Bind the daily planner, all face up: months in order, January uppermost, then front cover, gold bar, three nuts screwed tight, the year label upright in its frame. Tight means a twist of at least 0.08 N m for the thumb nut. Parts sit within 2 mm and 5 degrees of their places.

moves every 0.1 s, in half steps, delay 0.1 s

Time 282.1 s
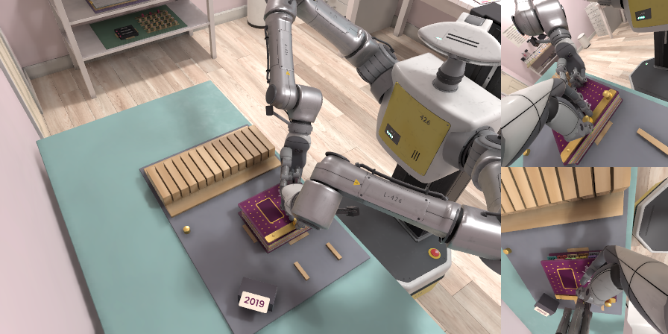C548 R518692403479518404504598518000t517539634i517563635m506547580r489543571e521615519 L526696381498600500509500400009t516465634i526440635m507439635r489454560e608641334

L501498502498588497500t498489496
L502498503498560497500t498489497e444516535
Rm500502504 L502496503498528497500t498489497
Lt498489497m500503499
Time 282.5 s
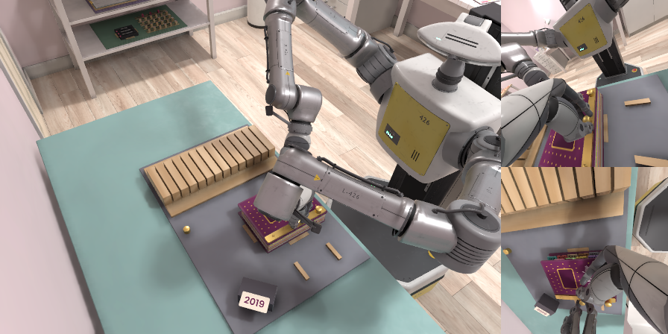C548 R518692403479518404505598518000t517539634i517563635m506547580r489543571e522615519 L526696381499600501448501415009t516465634i526440635m507439635r489454560e593647341

L503498500t498489496
Rm500503503 Lt498489497
L501496502497498500500t499494498i499502499m500502499
L501496502497494500500t500500501i500501500m500501500
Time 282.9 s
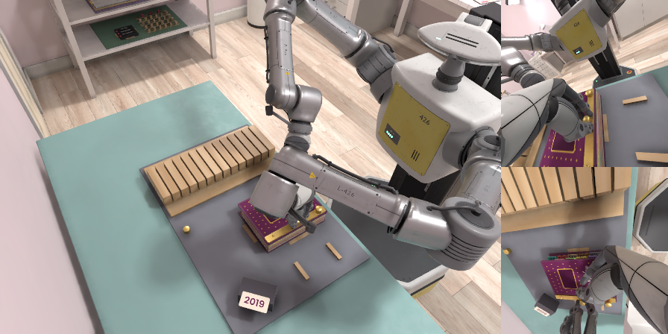C548 R518692403479518404504598518000t517539634i517563635m507546581r489543571e522615519 L526696381500600501445501416009t516465634i526440635m507439635r489454560e592647342

Rm500503502 L501496502499480498500t500501500i500499500m500499500
L503498500499462498500
L503498500499436498500t500500499i500499499m500499499e549484472
L503498500498408501500t500500499i500499500m500498500
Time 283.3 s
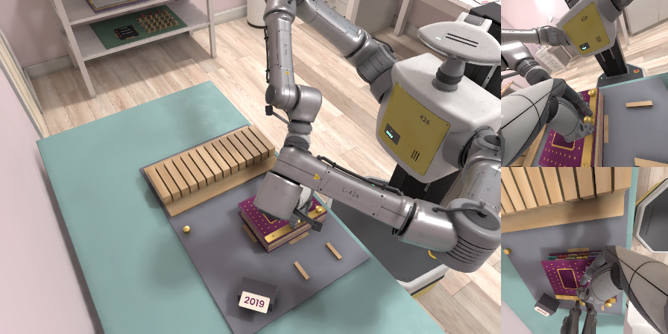C548 R518692403479518404504598518000t517539634i517563635m507547580r489543571e521615519 L526696381500600500458500409013t516467634i526439635m507438635r489454560e595646340

Rm499503503 L500496500498394501500t499504500i500494500m500495500r500500501e589462463
L502498499501390502500t499506500i500489500m500491500r500502505
L500498500501394502500t499505500i500491500m500493500r500503507e584446487
L500498500501400502500t500501500r500503507
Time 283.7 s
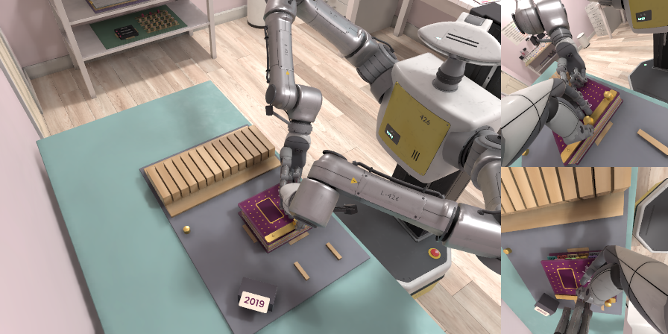C548 R518692403479518404504598518000t517539634i517563635m507547580r489543571e521615519 L526696381501600499529499404022t515471634i526433635m507433635r489454562e612638333

L501498502500408503500t500498500i499499500r500501506e556428519
L501498502500414503500
L501498502500420503500t500498500e525418546
L503498500500424503500r500500501
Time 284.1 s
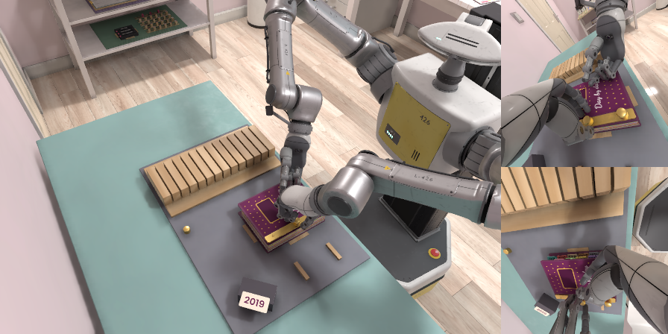C548 R518692403479518404504598518000t517539634i517563635m506547580r489543571e521616519 L525696381501600500583499445027t515471634i525428635m507429635r489457570e624623336

L504498502498424501500e503462528
L503500500498418501500
L499500498498410501500
L497498500498404501500
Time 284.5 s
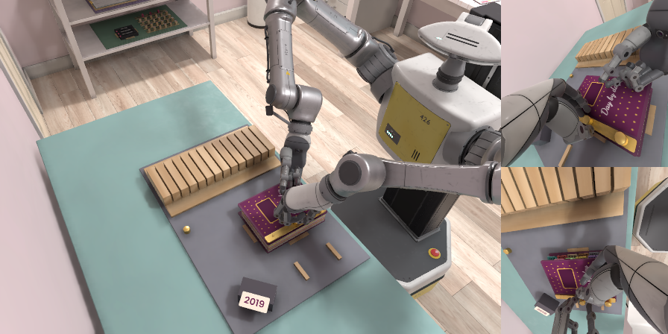C548 R518692403479518404504598518000t517539634i517563635m506547580r489543571e521615519 L526696381501600501600499499026t515470634i525428635m507429635r489457571e626614343

L498498501498398501500
L500498500496394501500e425462578
L502498499496390501500
Rm500503502 L500498500496386498500e414468603
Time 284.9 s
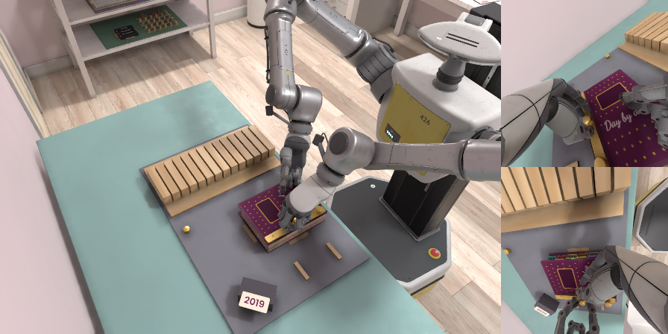C548 R518692403479518404504598518000t517539634i517563635m506547580r489543571e521615519 L526696381500600502575499566026t515470634i525428635m507429635r489457571e615608353

L502500499498384497500
L503498500496384498500
Rm500503503 L504498502496384498500e420510584
L504500502498386497500e424516583
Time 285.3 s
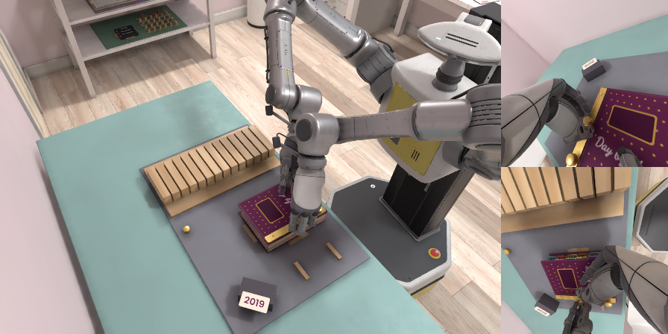C548 R518692403479518404504598518000t517539634i517563635m507547580r489543571e521616519 L526696380499600501500499600026t515470634i525428635m507429635r489457571e599604372

L502500503499396496500
L502498503498414497500
L503500500498442497500e466522524
L503500500499472498500
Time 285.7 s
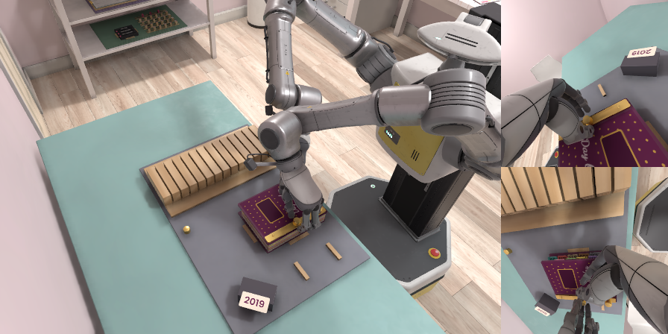C548 R518692403479518404504598517000t517539634i517563635m507547580r489543571e521615519 L526696381499600500432499573026t515470634i525428635m507429635r489457571e587608384

Rm499502504
hold
hold
hold
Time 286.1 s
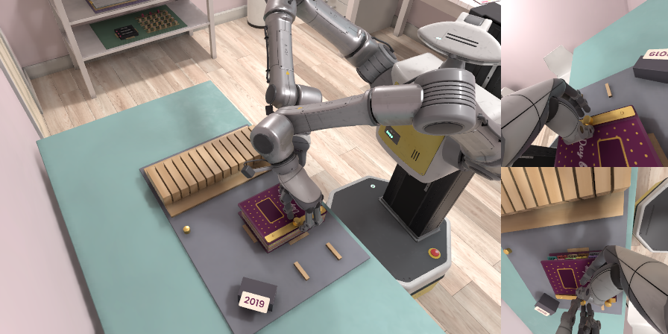C548 R518692403479518404505598517000t517539634i517563635m506547581r489543571e522615519 L526696381500600500423500564026t515470634i525428635m507429635r489457571e585609386

Lt500499500i500501500m500501500
L502498499t501496500i500504500m500504500
hold
Rm500503502 Lt501496500i500504500m500504500
Lt501497500i500504500m500504500
Lt500501500i500504500m500504500
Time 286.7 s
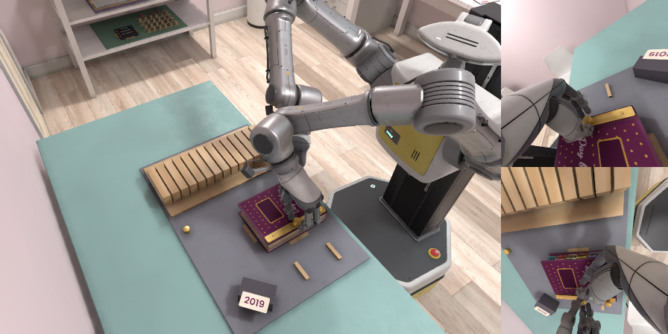C548 R518692403479518404505598517000t517539634i517563635m507547581r489543571e521615519 L526696381500600500424500564018t516467634i525432635m507433635r489457571e585609386

Li500504500m500504500
Rm500503503 Li500504500m500504500
Lt500501500i500504500m500505500
Li500505500m500499500
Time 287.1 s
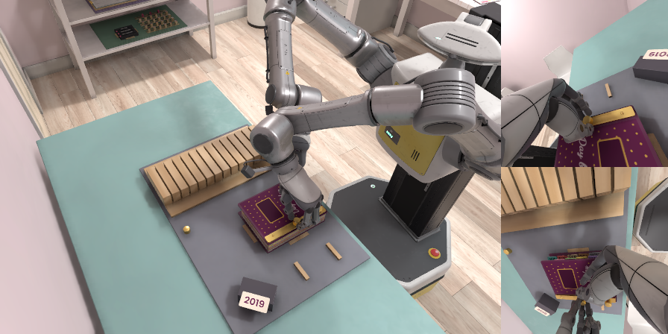C548 R518692403479518404504598518000t517539634i517563635m507547580r489543571e521615519 L526696381500600500424500564014t516468634i525437635m507438635r489457571e585609386

Lt500499500i500501500m500501500
Lt500494499i500502499m500503499
Lt501491498i499503498m500505498r500500497
Rm499503503 Lt500493498
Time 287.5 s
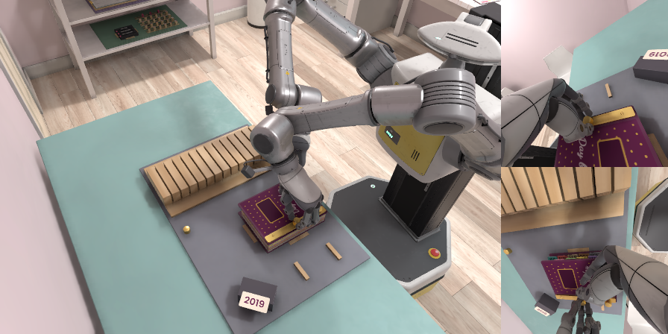C548 R518692403479518404504598518000t517539634i517563635m507547580r489543571e521615519 L526696381500600500423500564012t516467634i526439635m507439636r489457571e585609386

L502500499500504500500t500493498r500500497
L502498499500524500500t500494498r500500497
L502498499500548500500t500493498r500500497
L500498500500578500500t500493498r500500497
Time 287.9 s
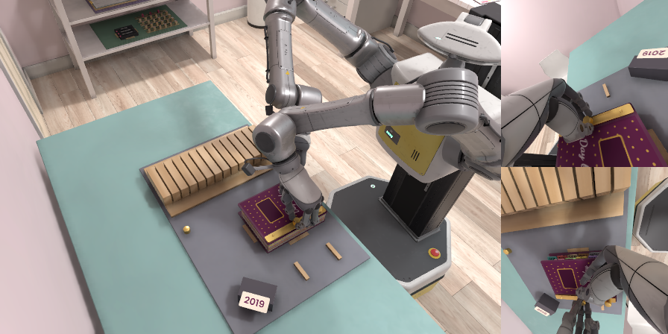C548 R518692403479518404505598517000t517539634i517563635m507547580r489543571e521615519 L526696381500600500432500573011t516466634i525439635m507439635r489457566e586608386

L500498500501602502500t500492498r500499497
L500498500501614502500t500491498i499504499m499505498r500499497e562476446
L500498500501616502500t500490498
L500498500501614502500t500490498r500499498
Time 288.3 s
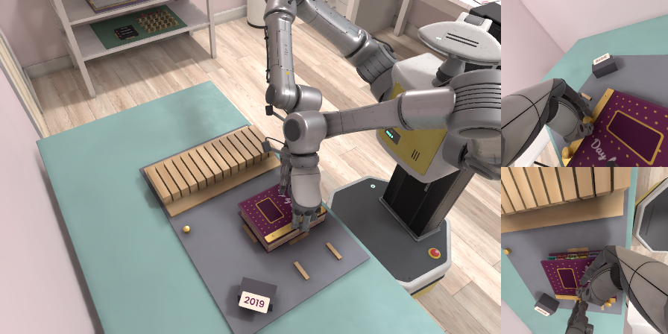C548 R518692403479518404504598518000t517539634i517563635m506547580r489543571e521615519 L526696380501600500500500600010t516466634i525439635m507439635r489456563e596603377

L500500500501614502500t500490497e577514405
L501500502501614502500t500490497r500499499
L501498502501612502500t500490497r500498499e578540403
L501498502503608500500t500491497i499505498
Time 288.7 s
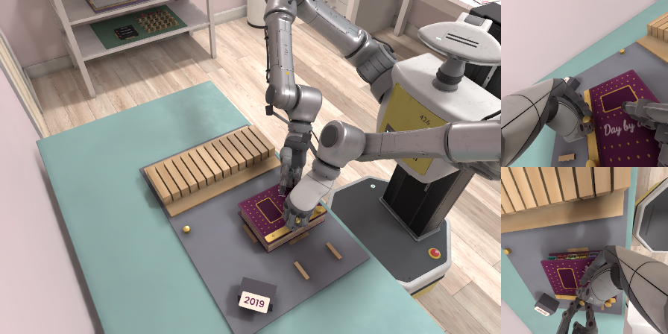C548 R518692403479518404504598518000t517539634i517563635m506547580r489543571e521616519 L525696381501600499574500567010t516465634i525439635m506439635r489455561e612605359

L501498502503602500500t500491497e560542430
L501500502504594502500t499492497
L501498502504588502500t499492497
L501498502503582500500t499492498
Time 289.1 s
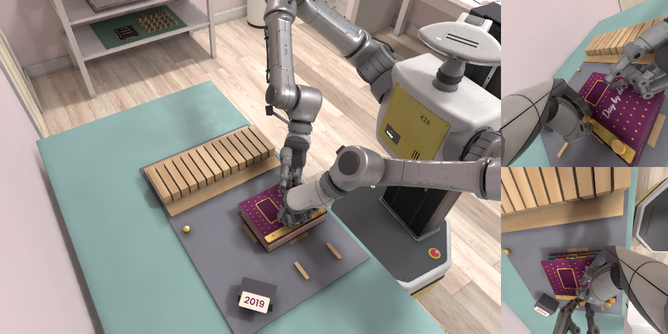C548 R518692403479518404504598518000t517539634i517563635m506547580r489543571e521616519 L526696381501600499600499500010t516465633i525439635m506439635r489453560e624613344

L501498502503578500500t499492498e500542468
L501498502502576499500t499491498
L503498500502580499500t499491498
Rm500502503 L501498502500586500500t499491498
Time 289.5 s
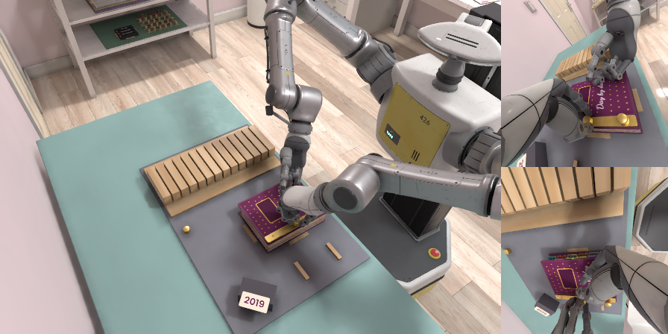C548 R518692403479518404504598518000t517539634i517563635m506547580r489543571e521616519 L526696381500600499584499445010t516465634i525439635m506439635r489453560e626621338

L501498502502592499500t499491497e442578477
L502498503502600499500t498491497
L502498503500608497500t498491497e408562512
L503498500500612497500t498491497
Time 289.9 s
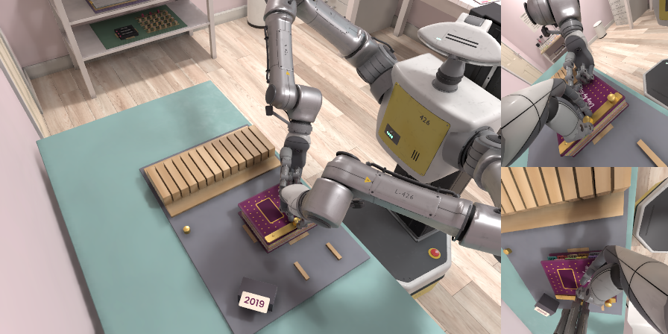C548 R518692403479518404504598518000t517539634i517563635m507547581r489543571e522616519 L526696381499600500528500404010t516465634i525439635m506439635r489453560e616637332

L503498500500610497500t498491498e395540543
Rm500503502 L503498500499596498500t498491498
L501498502498576497500t498491498
L501498502498544497500t498490497i500504499
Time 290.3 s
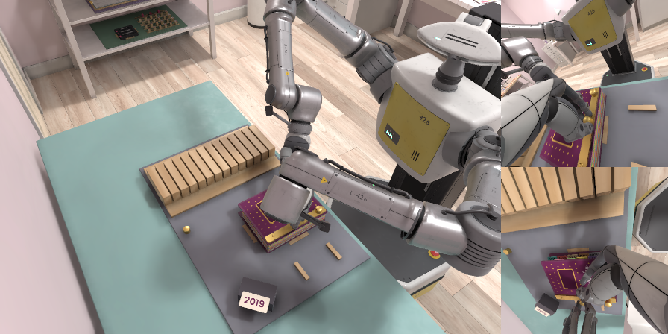C548 R518692403479518404504598518000t517539634i517563635m507547580r489543571e522615519 L526696381498600501456501410010t516466634i525440635m506439635r489453560e597645339

Lt498490497
L503498500t498490497
Lt498490497
Lt498493498i499502499m500503498
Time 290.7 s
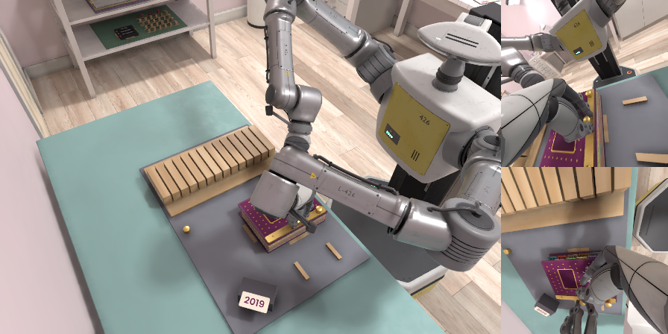C548 R518692403479518404504598518000t517539634i517563635m507547580r489543571e522615519 L526696381500600501445501416010t516466634i526440635m506440635r489453560e592647342

Rm499503503 L501498502497496500500t499497500i500501500m500501500
L501498502497490500500t500501500i500499500m500499500e503494500
L500498500500472500500
L500498500500450500500i500499500m500499500
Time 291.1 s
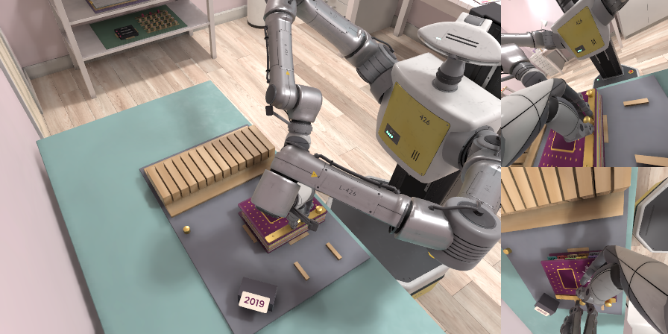C548 R518692403479518404504598518000t517539634i517563635m506547580r489543571e522615519 L526696381500600500450500413013t516467634i526439635m506439635r489453560e593646342

L500498500500422500500t500501500i500499500m500499500e560480467
L500498500500398500500t500503500i500497500m500497500
L502496499501390502500t499506500i500491500m500492500r500501503e596458466
L502498499501392504500t499504500i500490500m500491500r500503506
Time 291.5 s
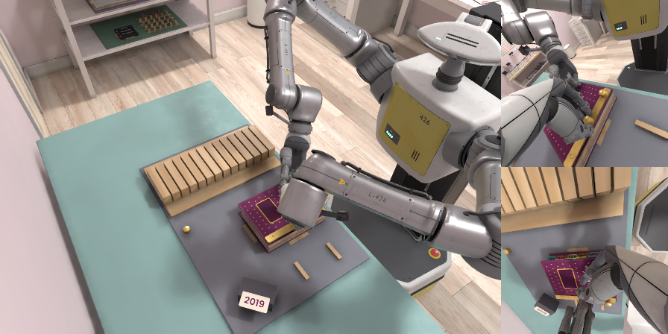C548 R518692403479518404504598518000t517539634i517563635m506547580r489543571e522615519 L526696381501600499510499400017t515469634i526436635m506436635r489453560e605642335

Rm500502504 L501496502501398504500t500501500i500494500r500503507e580440495
L500496503501404502500r500502507
L500496500501412502500t500498500
L500498500500416503500r500500503e533420540
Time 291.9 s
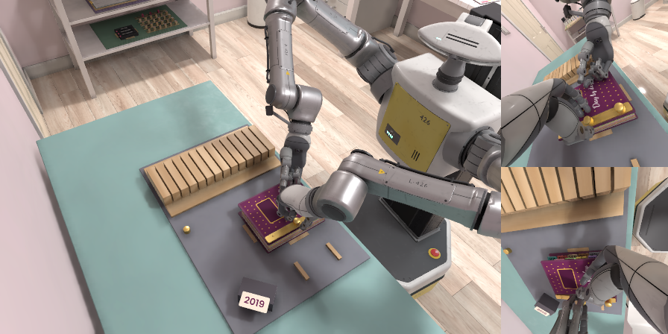C548 R518692403479518404504598518000t517539634i517563635m507547581r489543571e521616519 L525696381502600500574499432027t515472634i526428635m506428635r489457569e621629334

Rm500503502 L501498502498422504500
L502498503500424503500
L502500503500422503500e496482515
L501500502498416501500
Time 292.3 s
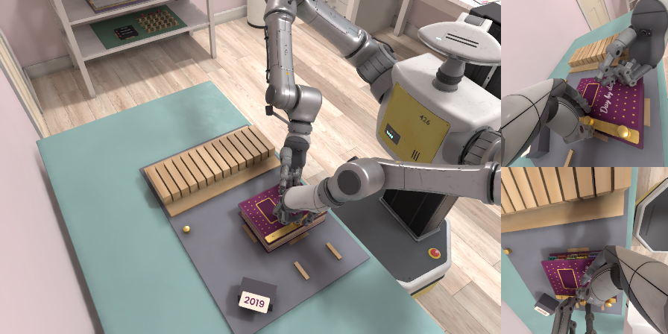C548 R518692403479518404504598518000t517539634i517563635m507547581r489543571e521616519 L526696381501600501599499484026t515471634i526428635m506428635r489457571e627614342

L499498498498408501500
L500498500498402501500
L500498500498394501500e431462569
Rm499503502 L500498500497390500500
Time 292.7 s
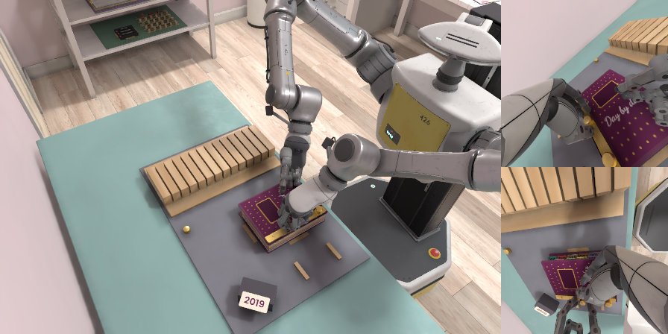C548 R518692403479518404504598518000t517539634i517563635m507547580r489543571e521616519 L526696381500600502587499550026t515471634i526428635m506428635r489457571e620612347

L500498500496388498500e413462602
L501500502496386498500
L503498500496384498500
Rm500503503 L503498500496384498500e419502590
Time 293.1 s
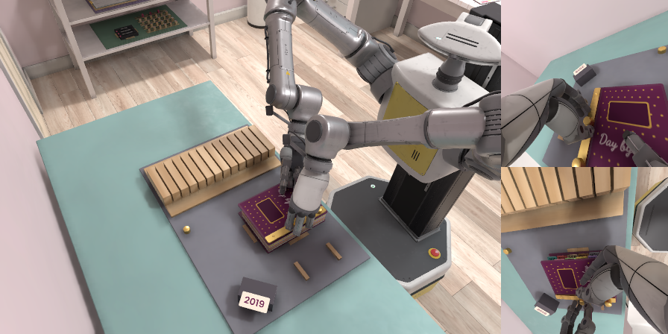C548 R518692403479518404505598518000t517539634i517563635m506547580r489543571e521615518 L526696380499600501521499598026t515470634i526428635m506428635r489457571e605604365

L502500503498386497500e423512585
L502500503498390497500e430520574
L502500503500404497500
L502500503500426497500
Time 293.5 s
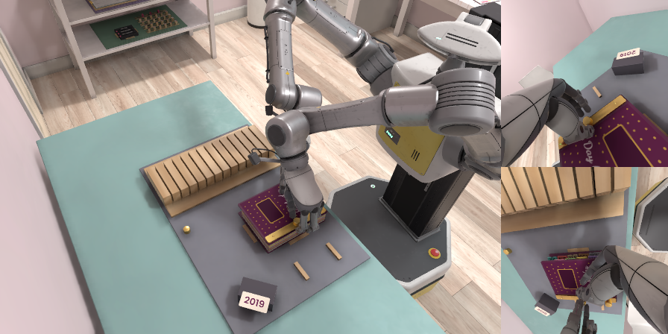C548 R518692403479518404505598517000t517539634i517563635m507547580r489543571e521615518 L526696380499600500443499582026t515470634i526428635m506428635r489457571e590605382

L503500500500458497500
Rm499502504 L503500500499484498500
hold
hold
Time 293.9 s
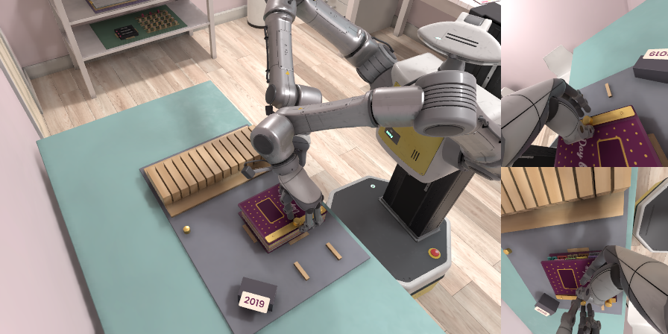C548 R518692403479518404505598518000t517539634i517563635m506547580r489543571e522615519 L526696381500600500423500564026t515470634i526428635m506428635r489457571e585609385

Rm500503503
hold
hold
hold
Rm500503502
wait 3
Lt501496500i500503500m500503500
Lt501495500i500505500m500505500
Rm499503503 Lt501495500i500505500m501505500
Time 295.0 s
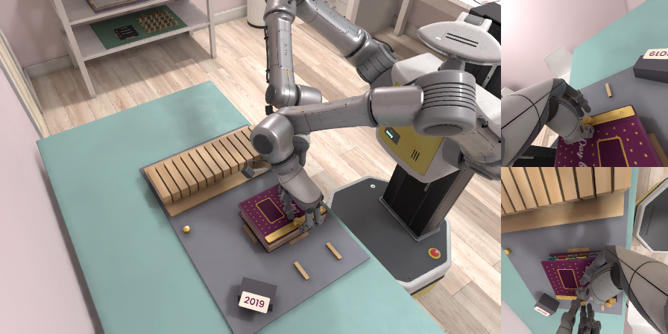C548 R518692403479518404504598518000t517539634i517563635m507547580r489543571e521615519 L526696381500600500423500564025t515470634i526429635m506429635r489457571e585609385

Lt501496500i500505500m501505500
Lt500501500i500505500m500505500
Lt500501500i500505500m500505500
Li500505500m500505500
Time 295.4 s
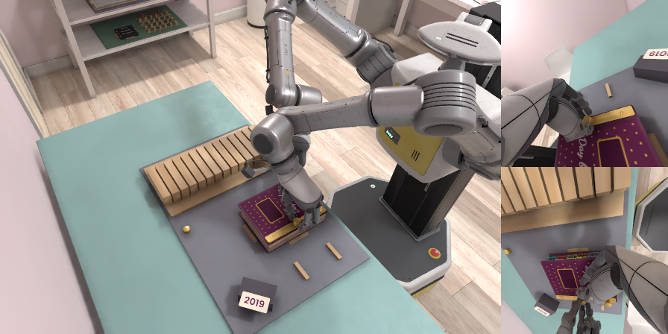C548 R518692403479518404505598517000t517539634i517563635m506547580r489543571e522615519 L526696381500600500423500564015t516466635i526436635m507436635r489457571e585609385

Li499506500m500503500
Lt500496499i499501499m500502499
Rm500503503 Lt501491498i499502498m499503498r500500499
Lt501487497i499504498m499505497r500500497
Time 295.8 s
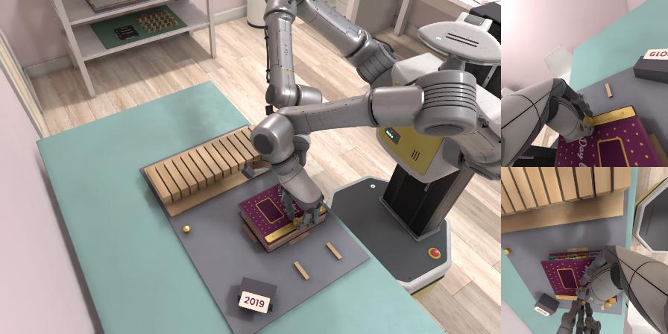C548 R518692403479518404504598518000t517539634i517563635m506547580r489543571e521615519 L526696381500600500423500564012t516467635i526440636m507439636r489457571e585609385

Lt501491498i499504499m500504498
L501500502500512500500t500492498r500500497
L500500500500536500500t500493498r500500497e512490499
L502500499500564500500t500493498i499505498r500500497
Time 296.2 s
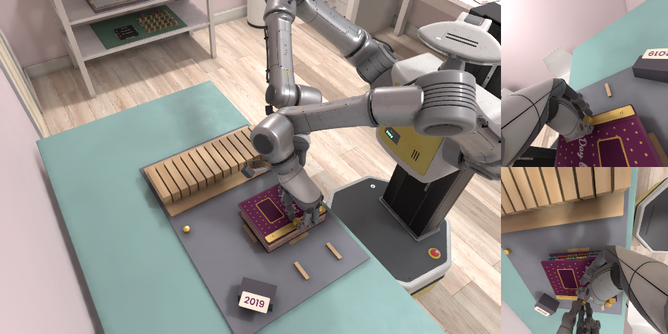C548 R518692403479518404504598518000t517539634i517563635m507547580r489543571e521615519 L526696381500600500426500567011t516465634i526439636m507439635r489457568e585609385

L502498499500592500500t500492498i499506498m499505498r500499497
L500498500501608502500t500490497r500499497
L500498500501614502500t500489497i499506498r500499497e565480436
L500498500501616502500t500489497r500499497
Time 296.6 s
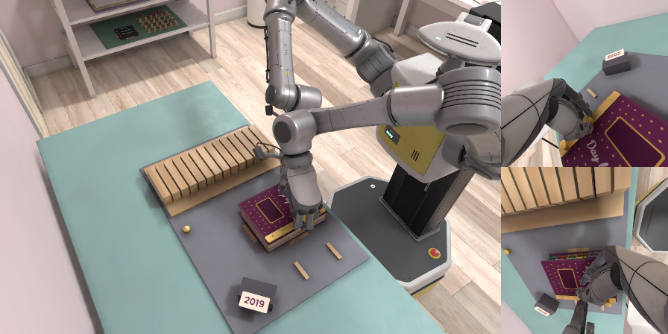C548 R518692403479518404504598517000t517539634i517563635m507547580r489543571e521615519 L526696381501600500478500598010t516465634i526439635m506439635r489456564e594604379

L500498500501616502500t500490497
L500498500501614502500t500490497m500505498r500499499e580522401
L501498502501614502500t500490497r500499499
L501498502503610500500t499490497e577542405
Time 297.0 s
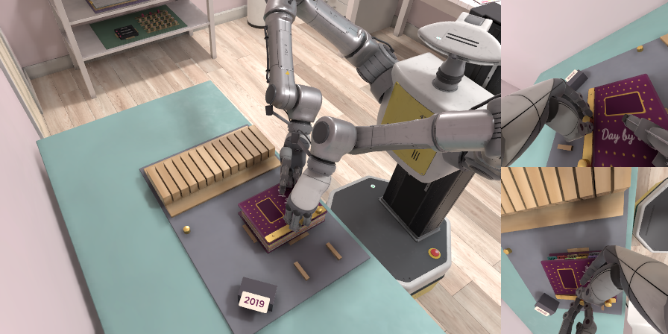C548 R518692403479518404504598518000t517539634i517563635m507547580r489543571e521615519 L526696381501600499559500581009t516465634i526440635m506439635r489455561e609604362

L501498502504606502500t499490497
L501498502504600502500t499490497e554536442
L501498502504592502500t499490497
Rm500502504 L501498502501584502500t499491497
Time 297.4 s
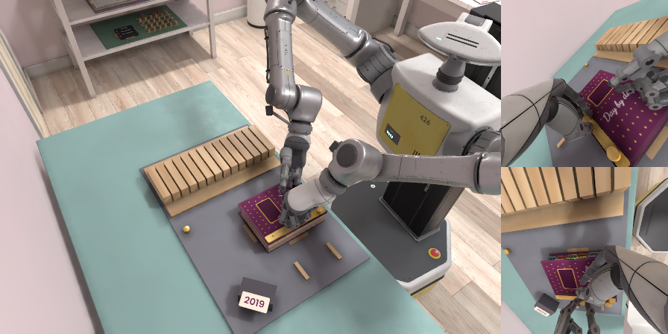C548 R518692403479518404504598518000t517539634i517563635m507547580r489543571e521616519 L526696381501600499599499516009t516464634i526440635m506439635r489454560e623612345

L501498502501578502500t499490497e506534471
L498498501501576502500t498491497
L501498502502578499500t498490497
Rm500503502 L501498502499584498500t498490497
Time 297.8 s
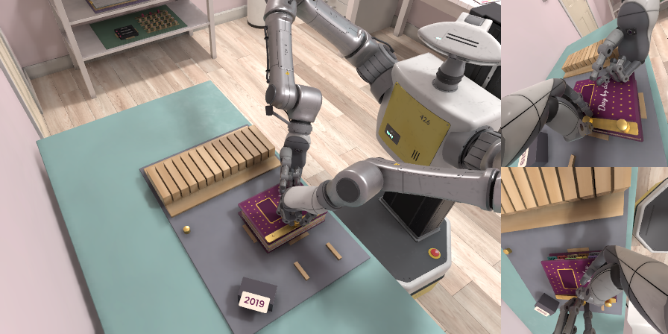C548 R518692403479518404504598518000t517539634i517563635m507546581r489543571e521615519 L526697381500600500591500458009t516465634i526440635m506440635r489454560e626619339

L502498503500590500500t498490497
L502498503502598499500t498490497e432576484
Rm499503502 L502498503500604497500t498489497
L502498503500610497500t498490497e400556522
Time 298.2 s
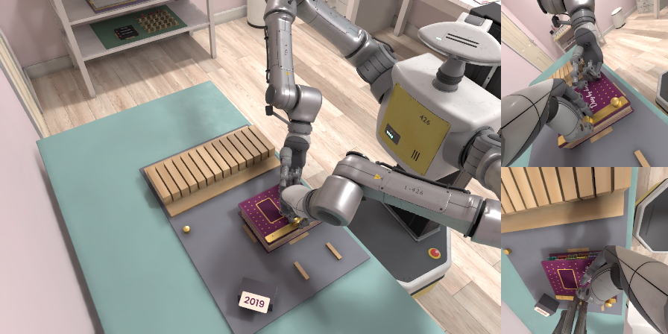C548 R518692403479518404504598518000t517539634i517563635m507547581r489543571e521615519 L526696381499600500547500412009t516465634i526440635m506440635r489454560e618635332

L501498502500614497500t498489497
L501498502498606497500t498489497e400536546
L501498502498588497500t497489497
L502498503498560497500t497490497
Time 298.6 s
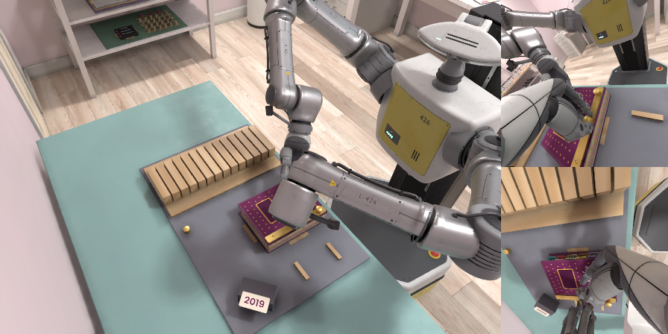C548 R518692403479518404505598518000t517539634i517563635m506547580r489543571e522615519 L526696381499600501470501405009t516465634i526440635m506440635r489454560e599645338

Rm500503503 L502498503498528497500t497489497
Lt497489496m500503498
Lt497489497
Lt497489497
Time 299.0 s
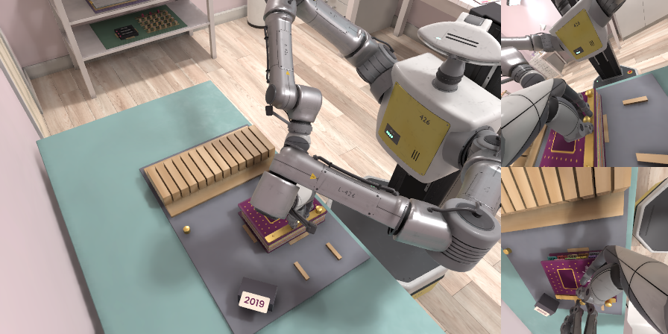C548 R518692403479518404504598518000t517539634i517563635m507547580r489543571e522615519 L526697381500600502445501416009t516465634i526440635m506441635r489454560e592647342

L501496502497498500500t498494498i499502499m500501499
L501496502497494500500t500499500i500499500m500500501
L501496502497482500500t500501500m500499500
L501498502497462500500e525488487
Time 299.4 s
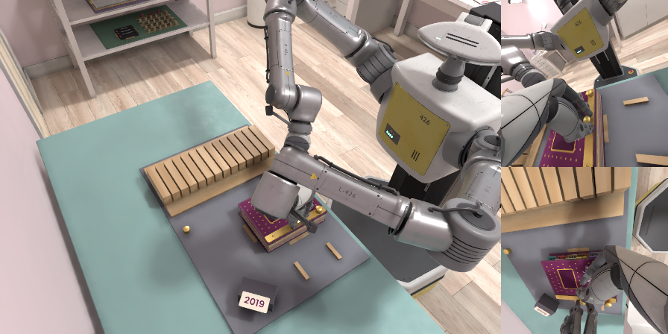C548 R518692403479518404504598518000t517539634i517563635m507547580r489543571e522615519 L526696381500600501448501414011t516467634i526439635m506440635r489454560e593647341

L503498500497436500500t500500499i500499500m500499500
Rm499503504 L502498499499408498500t500500499m500499500e572474463
L502498499500392500500t499504500i500495500m500495500r500500501
L502498499500390503500t499506500i500491500m500490500r500502505e592456471
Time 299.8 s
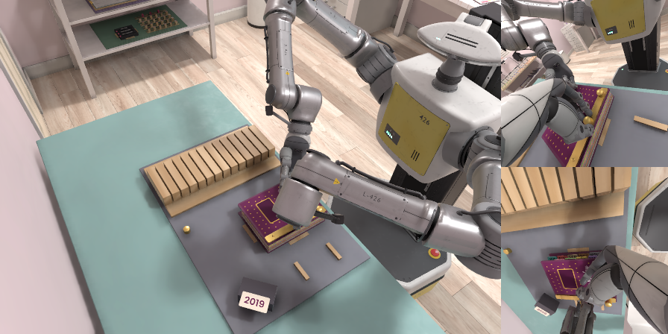C548 R518692403479518404504598518000t517539634i517563635m506547580r489543571e522615519 L526696381501600500499500400014t515468634i526438635m506438635r489454560e603643336

Rm500503503 L500498500500396503500t499504500i500492500r500501506
L500498500501400502500t500501500i500495500r500501506e571436503
L500498500501406502500t500498500m501498500r500501506
L501496502500414503500t500497500i500499500e540418535
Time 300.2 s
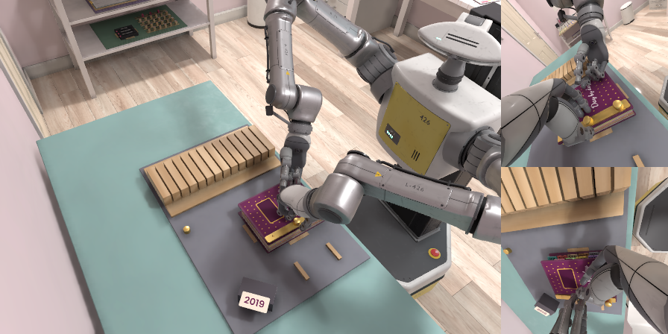C548 R518692403479518404504598518000t517539634i517563635m507547581r489543571e521615519 L526696381501600500568499427028t515473634i526429635m506429635r489455567e620632333

L501498502500420503500r500501503
L501498502498424501500
L503500500498424501500e501464529
L503500500497418502500e488492511
